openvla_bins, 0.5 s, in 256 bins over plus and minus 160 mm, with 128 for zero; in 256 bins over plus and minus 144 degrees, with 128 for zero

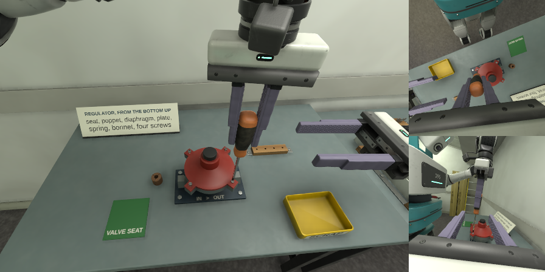R 201 12 335, -100 0 0, 0 -72 70, 71. L 71 2 325, 0 70 72, -99 -10 10, 29. Base. Head 0 46. Camera 488, 0 -70 -72

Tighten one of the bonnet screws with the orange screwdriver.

128 128 128 128 128 128 141 126 127 129 128 89 88 0 128 128 128 128 128
